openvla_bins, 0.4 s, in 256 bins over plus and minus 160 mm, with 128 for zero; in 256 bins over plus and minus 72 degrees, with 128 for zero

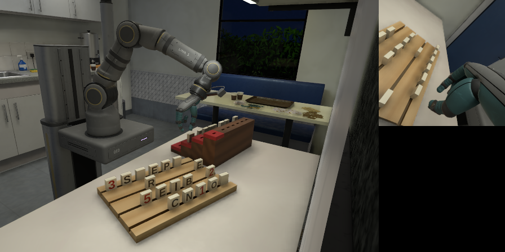R -10 8 830, 0 97 26, -89 12 -44, 10, tips 13 24 104, 12 56 106, 5 36 62. Base. Camera 1274, 4 -95 -32

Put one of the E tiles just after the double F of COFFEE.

93 159 111 129 186 148 33 128 128 128 128 128 128 128 128 128 128 128 128
